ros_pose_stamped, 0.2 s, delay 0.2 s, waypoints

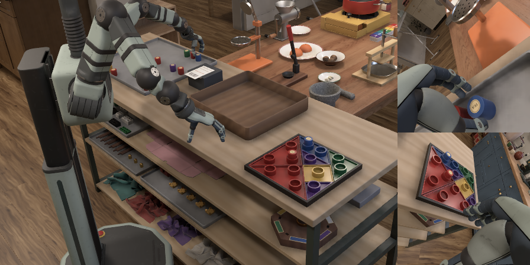R 433 -356 205, 0 0 -100, 100 0 0, 81, tips 13 -10 103, 18 89 104, 3 90 105, -11 90 102. L 507 672 51, 0 -1 -100, -66 -76 1, 41, tips 13 -13 104, 20 -66 105, 6 -66 105, -8 -34 55. Base. Camera 341 -1651 1039, 5 85 -53, 99 -11 -9
right_pose: {position: {x: 0.4326, y: -0.3563, z: 0.2051}, orientation: {x: -0.707, y: -0.707, z: 0.001, w: 0.000}}
right_gripper: {position: 0.0806}
right_thumb: {thumb_x: 0.0125, thumb_y: -0.0103, thumb_z: 0.1033}
right_index: {index_x: 0.0178, index_y: 0.0890, index_z: 0.1043}
right_middle: {middle_x: 0.0033, middle_y: 0.0896, middle_z: 0.1053}
right_ring: {ring_x: -0.0106, ring_y: 0.0899, ring_z: 0.1022}
left_pose: {position: {x: 0.5072, y: 0.6717, z: 0.0506}, orientation: {x: 0.937, y: -0.350, z: 0.004, w: 0.005}}
left_gripper: {position: 0.0410}
left_thumb: {thumb_x: 0.0127, thumb_y: -0.0126, thumb_z: 0.1042}
left_index: {index_x: 0.0201, index_y: -0.0662, index_z: 0.1054}
left_middle: {middle_x: 0.0056, middle_y: -0.0660, middle_z: 0.1051}
left_ring: {ring_x: -0.0082, ring_y: -0.0339, ring_z: 0.0554}
base: {forward: 0.0000, left: 0.0000, turn_left: 0.000}

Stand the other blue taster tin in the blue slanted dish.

right_pose: {position: {x: 0.4322, y: -0.3561, z: 0.2052}, orientation: {x: -0.707, y: -0.707, z: 0.000, w: 0.000}}
left_pose: {position: {x: 0.5067, y: 0.6719, z: 0.0367}, orientation: {x: 0.935, y: -0.356, z: 0.002, w: 0.004}}
left_gripper: {position: 0.0281}
left_thumb: {thumb_x: 0.0127, thumb_y: -0.0177, thumb_z: 0.1042}
left_index: {index_x: 0.0201, index_y: -0.0584, index_z: 0.1054}
left_middle: {middle_x: 0.0056, middle_y: -0.0581, middle_z: 0.1050}
left_ring: {ring_x: -0.0082, ring_y: -0.0341, ring_z: 0.0547}
